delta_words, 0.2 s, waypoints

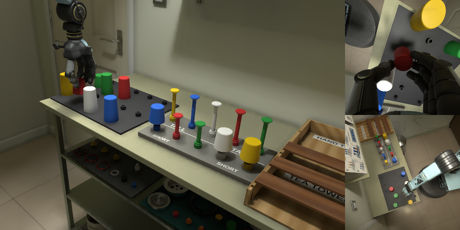R -363 430 1158, 2 100 5, 31 -5 95, 41, tips 0 -31 176, 30 28 178, 0 33 178, -30 24 177. Camera 540, 3 44 90, 100 -6 0

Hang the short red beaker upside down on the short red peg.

R right 26 up 46 near 8 tipaway 0 close 15t500509498i500496500m500491498r500501501
